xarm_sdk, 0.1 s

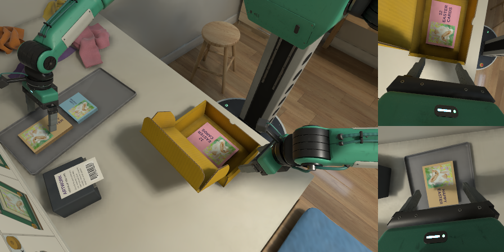R 850 -339 71, 42 5 -91, 11 -99 -1, 110. L 478 225 98, 1 -42 -91, -100 1 -2, 80. Base. Camera 842 288 710, -42 -37 -83, -71 70 5
right.set_servo_cartesian([850.0, -339.3, 70.8, -179.7, -24.8, 6.4])
right.set_gripper_position(850)
left.set_servo_cartesian([478.1, 224.8, 98.2, -178.8, -24.8, -91.2])
left.set_gripper_position(615)
base.move(0.0, 0.0, 0.0)

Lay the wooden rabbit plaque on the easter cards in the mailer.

right.set_servo_cartesian([850.0, -338.3, 55.6, -179.6, -25.2, 6.4])
left.set_servo_cartesian([478.0, 224.8, 98.3, -178.8, -24.8, -91.1])
